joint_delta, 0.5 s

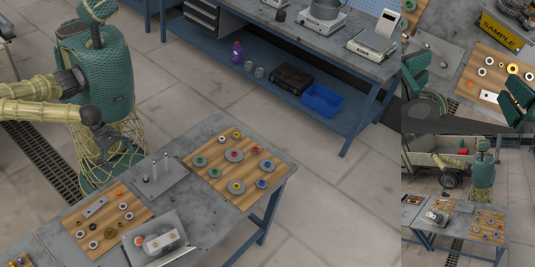R joints 147 59 50 120 -73 -62 40, 674 -256 277, 40 22 -89, 25 -96 -12, 112. Torso joints 573. Base. Camera 1598 -658 1455, -51 47 -72, 64 77 5

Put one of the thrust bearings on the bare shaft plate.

R505516485499422458543500 B500500500
